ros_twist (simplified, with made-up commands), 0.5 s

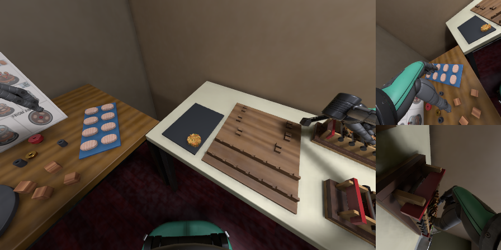R 388 -645 79, -57 -65 -51, 75 -66 1, 22, tips 15 20 124, 15 70 125, 7 43 70, -10 41 63, -22 39 57. L 346 394 220, 0 -1 -100, -90 43 0, 96, tips 15 12 123, 21 -106 124, 4 -106 125, -13 -107 122, -28 -104 102. Base. Camera 143 -3 424, 67 -2 -74, -3 -100 0

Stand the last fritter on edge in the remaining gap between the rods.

right_twist: {linear: {x: 0.017, y: 0.049, z: 0.064}, angular: {x: 0.14, y: -0.09, z: 0.11}}
right_gripper: {position: 0.037}
right_thumb: {thumb_x: 0.000, thumb_y: -0.025, thumb_z: 0.000}
right_index: {index_x: 0.000, index_y: 0.031, index_z: 0.000}
right_middle: {middle_x: 0.000, middle_y: 0.000, middle_z: 0.004}
right_ring: {ring_x: 0.000, ring_y: 0.000, ring_z: 0.004}
right_little: {little_x: -0.001, little_y: 0.000, little_z: 0.004}
left_twist: {linear: {x: 0.000, y: 0.000, z: 0.000}, angular: {x: 0.00, y: 0.00, z: 0.00}}
left_gripper: {position: 0.096}
left_thumb: {thumb_x: 0.000, thumb_y: 0.000, thumb_z: 0.000}
left_index: {index_x: 0.000, index_y: 0.000, index_z: 0.000}
left_middle: {middle_x: 0.000, middle_y: 0.000, middle_z: 0.000}
left_ring: {ring_x: 0.000, ring_y: 0.000, ring_z: 0.000}
left_little: {little_x: 0.000, little_y: 0.000, little_z: 0.000}
cmd_vel: {linear: {x: 0.000, y: 0.000}, angular: {z: 0.000}}
